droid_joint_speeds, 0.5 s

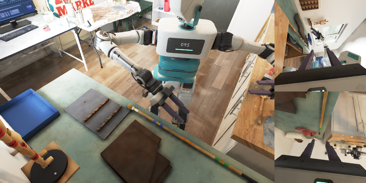R joints 110 43 -116 107 116 -16 166, 544 -1 1019, 38 77 -51, -88 47 4, 50. L joints -45 72 38 89 -7 91 -9, 338 367 1056, 19 -98 10, -3 10 100, 56. Torso joints 324. Base. Camera 971 -147 1612, -68 -11 -73, -15 99 -1

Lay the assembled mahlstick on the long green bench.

[0.00, 0.02, 0.01, 0.01, 0.00, -0.01, -0.01, 0.61, 0.00, 0.00, 0.00, 0.00, 0.00, 0.00, 0.00, 0.56, 0.000, 0.000, 0.000, 0.000]
